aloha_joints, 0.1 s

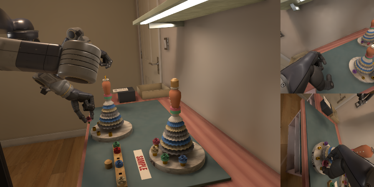R joints 14 78 -115 126 24 -85 72, 331 -5 939, 24 -25 -94, 70 71 0, 10, tips 15 29 124, 15 64 125, 7 45 63, -11 43 56, -22 42 51. L joints 75 57 -56 125 70 -93 38, 408 235 1101, 0 -34 -94, -100 0 0, 22, tips 17 -21 107, 17 -72 108, 6 -44 74, -10 -40 66, -21 -39 60. Torso joints 630. Base. Camera 422 -805 1245, 16 95 -27, 98 -19 -7
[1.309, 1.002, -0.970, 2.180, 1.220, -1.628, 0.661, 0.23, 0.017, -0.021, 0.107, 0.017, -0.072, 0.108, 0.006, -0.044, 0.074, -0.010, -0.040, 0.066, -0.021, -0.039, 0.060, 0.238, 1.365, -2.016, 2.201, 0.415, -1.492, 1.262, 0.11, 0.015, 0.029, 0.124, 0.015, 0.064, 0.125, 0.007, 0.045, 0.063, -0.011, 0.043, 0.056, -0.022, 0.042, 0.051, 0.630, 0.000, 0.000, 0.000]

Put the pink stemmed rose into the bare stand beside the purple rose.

[1.307, 1.003, -0.969, 2.179, 1.222, -1.628, 0.662, 0.23, 0.016, -0.021, 0.107, 0.016, -0.073, 0.108, 0.006, -0.044, 0.074, -0.010, -0.040, 0.066, -0.021, -0.039, 0.060, 0.156, 1.383, -1.964, 2.086, 0.459, -1.371, 1.160, 0.00, 0.015, 0.036, 0.123, 0.016, 0.056, 0.124, 0.007, 0.045, 0.063, -0.011, 0.043, 0.056, -0.022, 0.042, 0.051, 0.629, 0.000, 0.000, 0.000]
